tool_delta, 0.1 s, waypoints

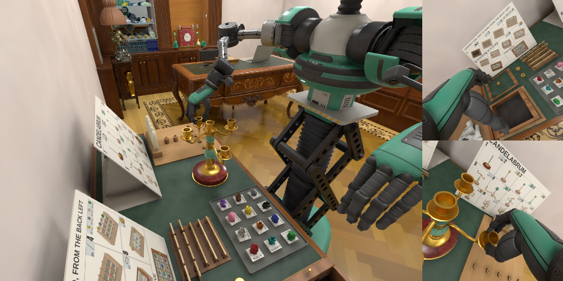R -47 384 762, 0 100 -1, -95 0 -33, 22, tips 14 29 124, 24 65 125, 7 67 125, -10 43 56, -22 41 51. L 263 264 242, 0 100 -1, 91 0 40, 96, tips 15 12 123, 21 -106 124, 4 -106 125, -13 -107 122, -28 -104 102. Base. Camera 579, 0 53 85, 100 0 0

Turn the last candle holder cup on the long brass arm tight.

R499500500501499512483t506531488i497485495m499483493r500500500l501499501 L500500500500501500500 B500500501
